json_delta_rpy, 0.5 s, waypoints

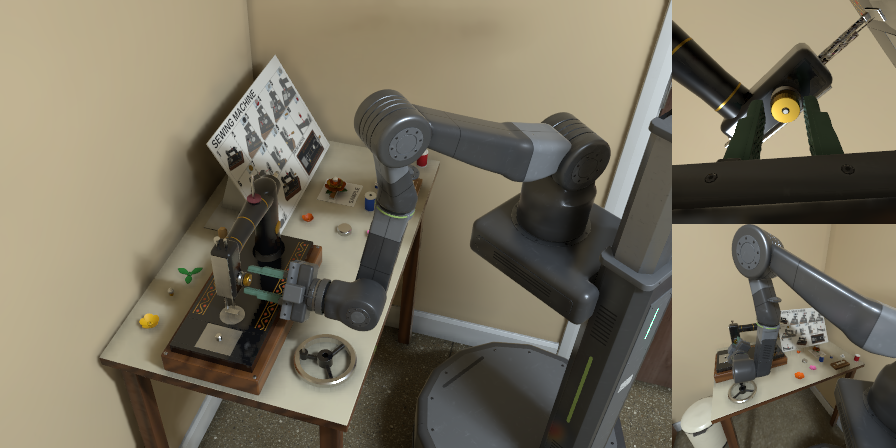R 318 589 186, 83 55 0, -34 52 -78, 33. Base. Camera -559 1096 1231, 58 -47 -67, -63 -77 0

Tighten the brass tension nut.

{"arm": {"position": {"x": -0.7, "y": 0.0, "z": -0.3}, "rotation": {"roll": -61.2, "pitch": -30.0, "yaw": 17.6}}, "base": {"forward": 0.0, "left": 0.1, "turn_left": 0.0}}
